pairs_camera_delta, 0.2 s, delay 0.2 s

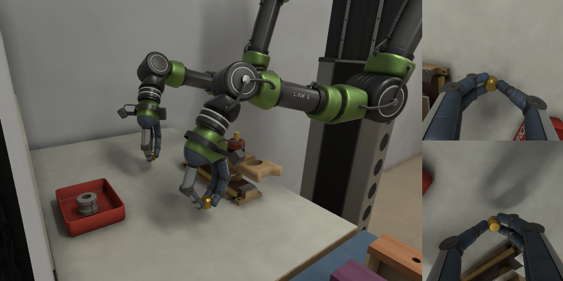R -168 38 770, -2 94 33, 5 -33 94, 12, tips 0 -15 145, 12 15 147, -12 15 146. L -12 118 554, -2 94 33, -73 21 -65, 12, tips 0 15 144, 12 -14 146, -12 -14 146. Base. Camera 1203, 2 -94 -34

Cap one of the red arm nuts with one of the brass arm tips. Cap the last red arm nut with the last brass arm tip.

R: position x=+19 y=-105 z=-36 rotation rx=+0.1 ry=+0.1 rz=-0.1 grip=-12 thumb thumb_x=+0 thumb_y=+11 thumb_z=-5 index index_x=+0 index_y=-11 index_z=-4 middle middle_x=+0 middle_y=-10 middle_z=-4 | L: position x=+10 y=-110 z=-22 rotation rx=+0.1 ry=+0.1 rz=-0.1 grip=-12 thumb thumb_x=+0 thumb_y=-10 thumb_z=-5 index index_x=+0 index_y=+11 index_z=-4 middle middle_x=+0 middle_y=+9 middle_z=-4 | base forward=+0 left=+0 turn_left=+0.0
